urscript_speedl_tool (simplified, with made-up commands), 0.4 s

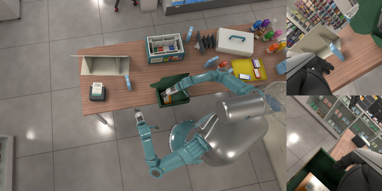R 209 1397 434, 0 100 0, -99 0 -17, 84, tips 15 -2 124, 21 96 127, 4 96 125. L -18 1298 233, -2 100 8, 37 8 -92, 96, tips 15 12 123, 21 -106 124, 4 -106 125. Base. Camera 2278, 0 96 30, 100 0 0

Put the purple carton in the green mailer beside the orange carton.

right: speedl(in_tool([0.041, -0.002, -0.055, 0.00, 0.00, 0.00]), a=5)
right: rq_move(32)
right: set_thumb([0.000, 0.000, 0.000])
right: set_index([0.000, 0.000, 0.000])
right: set_middle([0.000, 0.000, 0.000])
left: speedl(in_tool([0.000, 0.000, 0.000, 0.00, 0.00, 0.00]), a=5)
left: rq_move(0)
left: set_thumb([0.000, 0.000, 0.000])
left: set_index([0.000, 0.000, 0.000])
left: set_middle([0.000, 0.000, 0.000])
set_base([0.000, 0.000, 0.000])
